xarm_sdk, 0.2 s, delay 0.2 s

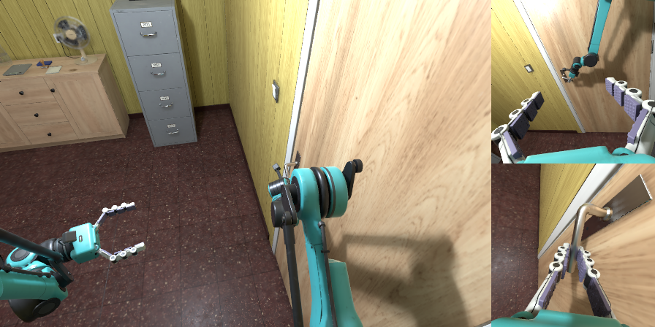R 745 -355 971, 62 -43 -66, -26 -90 34, 15. L 492 191 1203, 25 -96 -7, -96 -24 -14, 116. Camera 56 -17 1815, 70 -14 -70, -20 -98 0
right.set_servo_cartesian([745.1, -355.2, 970.7, 152.5, -42.2, 3.4])
right.set_gripper_position(113)
left.set_servo_cartesian([492.3, 191.5, 1202.7, -116.8, -81.0, -138.6])
left.set_gripper_position(850)

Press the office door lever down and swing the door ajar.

right.set_servo_cartesian([729.8, -277.2, 973.9, 153.0, -40.6, 9.4])
right.set_gripper_position(3)
left.set_servo_cartesian([492.2, 193.0, 1202.5, -116.4, -81.0, -139.1])
